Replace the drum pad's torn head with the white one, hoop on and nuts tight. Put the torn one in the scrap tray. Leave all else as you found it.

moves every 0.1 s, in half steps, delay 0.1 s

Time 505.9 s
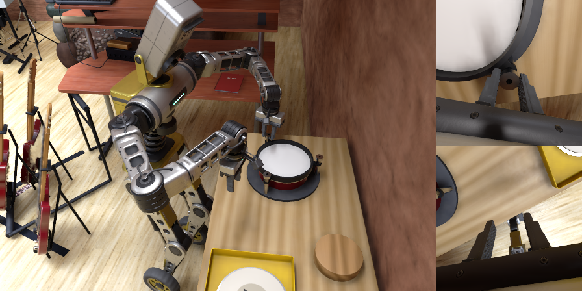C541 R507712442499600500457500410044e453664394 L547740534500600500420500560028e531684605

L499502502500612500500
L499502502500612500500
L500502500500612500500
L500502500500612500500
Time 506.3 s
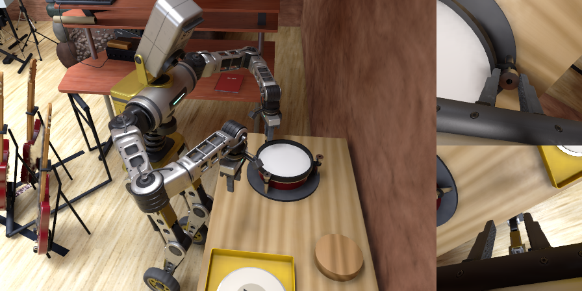C541 R507712442499600500457500410044e453664394 L547740534500600500490500600028e531684605

L500502500500612500500
L500502500500612500500e502492501
L500502500500612500500
L500502500500606500512
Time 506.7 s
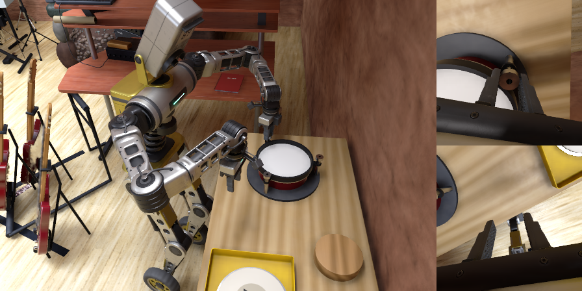C541 R507712442499600500457500410044e453664394 L547740534500600500574500568028e531682605

L500502500500568500500
hold
hold
L500498500500492500500
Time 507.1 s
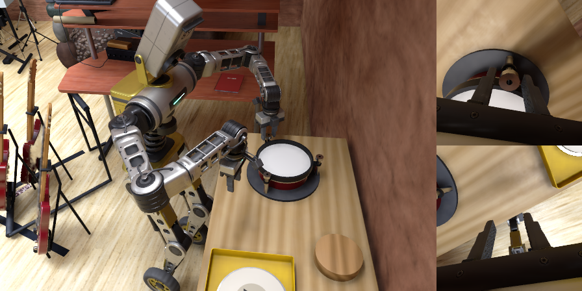C541 R507712442499600500457500410044e453664394 L547741534500600500590500543040e531682605

L500498500500454500500
L500500500500414500500
L500500500500394500500
L500500500500390500500
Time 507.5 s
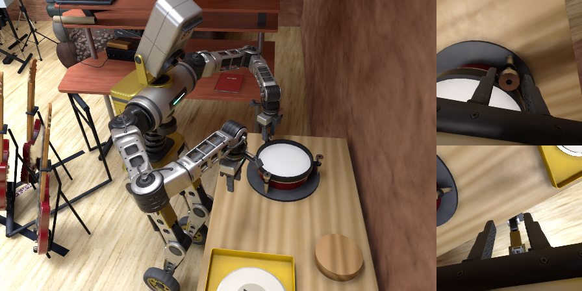C541 R507712442499600500457500410044e453664394 L547740534500600500565500576040e531683605

L500500500500388500500e500498500
L500500500500388500500
L500500500500388500500
L500502500500388500500
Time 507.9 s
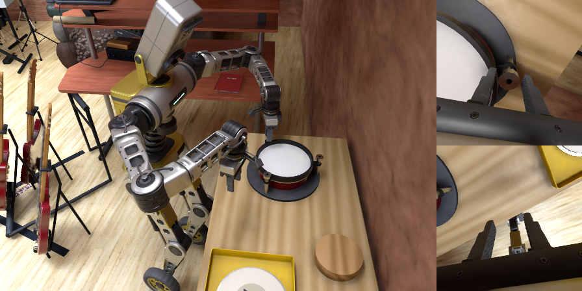C541 R507712442499600500457500410044e453664394 L547740534500600500489500599040e531683605

L501500498500388500500
L500500500500388500500
L500500500500390500500
L500500500500390500500
